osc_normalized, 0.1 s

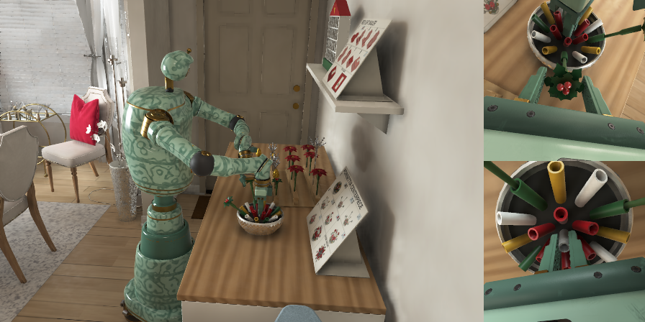R 501 -250 904, 0 0 -100, 2 100 0, 15. L 448 -113 967, 25 -65 -71, -93 -37 1, 55. Base. Camera 546 -1755 1691, -8 93 -35, 100 9 2

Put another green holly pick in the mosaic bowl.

[0.000, 0.000, 0.000, 0.000, 0.000, 0.000, 1.00, 0.004, -0.010, -0.011, 0.001, -0.002, -0.005, 0.06, 0.000, 0.000, 0.000]
